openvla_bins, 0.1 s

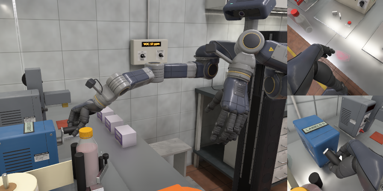R -251 133 823, -29 94 -19, -84 -15 53, 1, tips 20 37 122, 16 59 124, 6 46 62, -10 43 56, -22 42 51. L 193 77 650, -36 74 56, 5 -59 81, 96, tips 15 12 123, 21 -106 124, 4 -106 125, -13 -107 122, -28 -104 102. Camera 492, 0 -96 -27

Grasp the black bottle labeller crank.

123 125 138 128 128 128 0 128 128 128 128 128 128 128 128 128 128 128 128 128 128 128 128 128 128 128 128 128 255 128 128 128 128 128 128 128 128 128 128 128 128 128 128 128
